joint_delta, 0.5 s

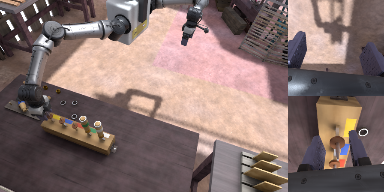R joints 54 122 -91 66 122 -71 -87, 27 -854 152, 1 1 -100, -43 90 1, 43. L joints 104 18 -85 103 105 -96 86, 449 3 277, 0 0 -100, 0 -100 0, 94. Torso joints 260. Base. Camera 678 -1064 983, -26 56 -79, 87 49 6

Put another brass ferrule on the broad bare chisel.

R473520547460514444464500 L500500500501500500501500 B500500500
